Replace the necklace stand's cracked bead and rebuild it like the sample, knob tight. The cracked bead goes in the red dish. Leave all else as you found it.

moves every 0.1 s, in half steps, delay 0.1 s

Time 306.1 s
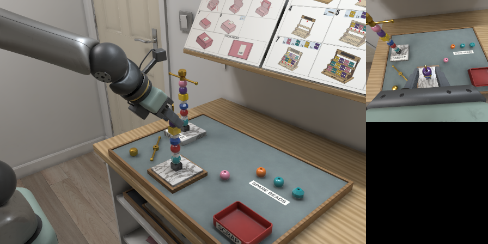C526 R496584429550577540562500421042e379513400

R502500499
R501500498500500500460
R500500500500500500460
R500500500500500500460
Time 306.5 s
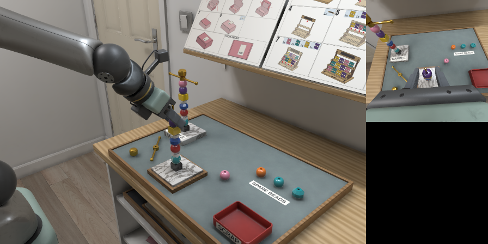C526 R496584429551576540562500421025e379513400

R500500500
hold
hold
R500470500
R500438500
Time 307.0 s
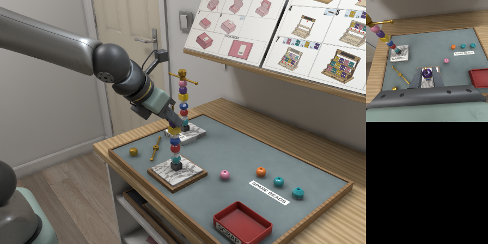C526 R496584429550577540562500421025e379513400

R498416501
R501414498
R509428489
R520454477
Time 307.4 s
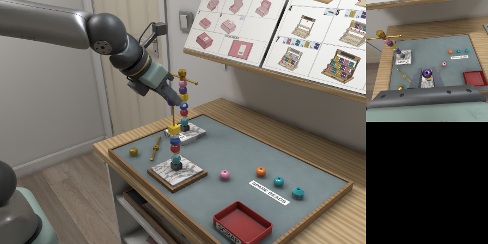C526 R496566428551577540562500421025e377514400

R538492461
R555526448
R565550453
R565562466
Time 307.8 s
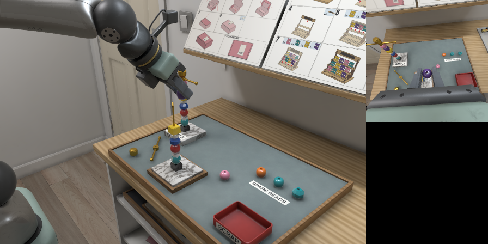C526 R506566419550577540562501422025e388513402

R563574479
R560578486
R559578488
R559580488
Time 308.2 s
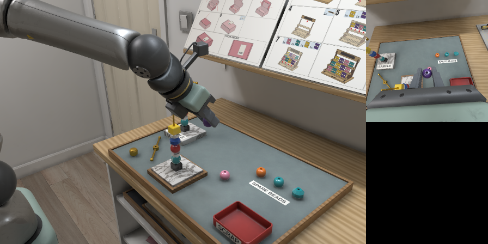C526 R519582415550577540562500422025e406516406

R556582491
R551582491
R542586493
R530590495
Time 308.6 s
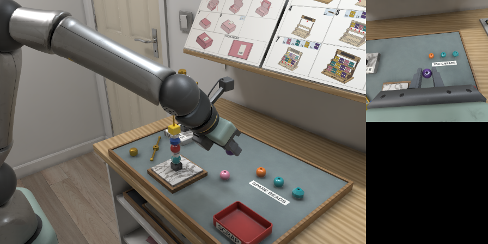C526 R532601412550577540562500421025e423521408

R516582497
R506568500
R502548499
R500532500
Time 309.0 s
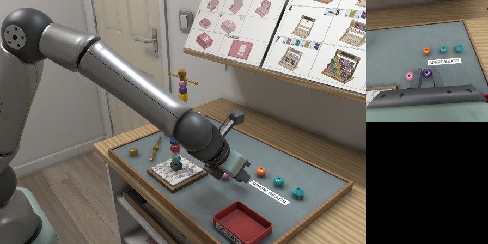C526 R535618412550577540562500421025e431526407

R498516499
hold
hold
hold
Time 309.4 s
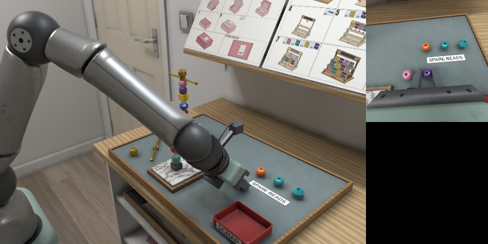C526 R535621412551576540562500421025e432526407

R500500500498500501517
hold
R500500500500500500500
hold
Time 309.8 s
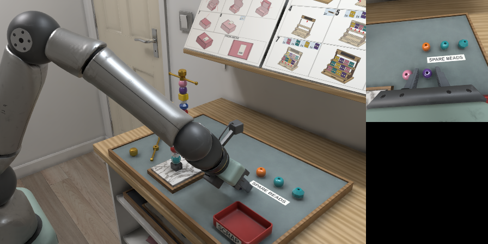C526 R535621412551577539562500421042e432526407

R498484499
R493456496
R473436494
R446432494
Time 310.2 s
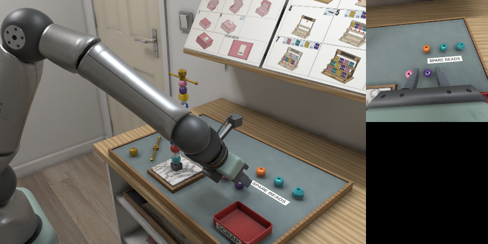C526 R532613411551577539562500421042e426523407

R424436498
R412442500
R408448499
R405450504
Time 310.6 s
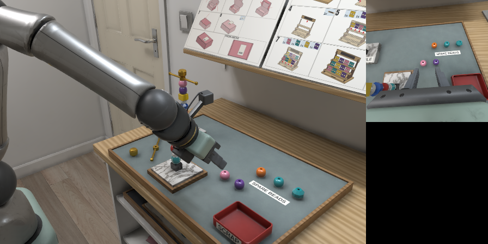C526 R513599411551576539562500421042e404515405

R408448514
R412446527
R425450542
R443456553
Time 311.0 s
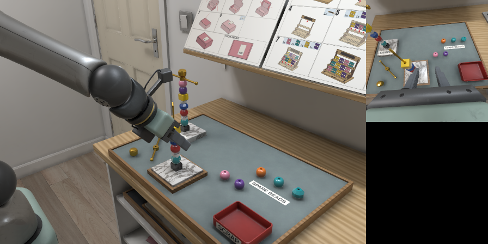C526 R494588416551576539562500421042e379513400

R471478555
R504508549
R526524538
R529522527
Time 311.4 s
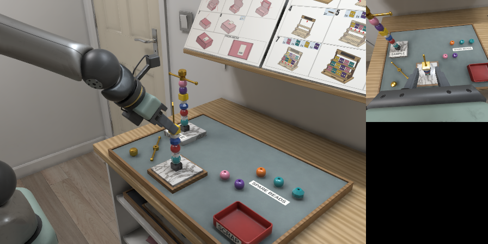C526 R493588426550577539562500421042e378513401

R519512515
R509506508
hold
hold
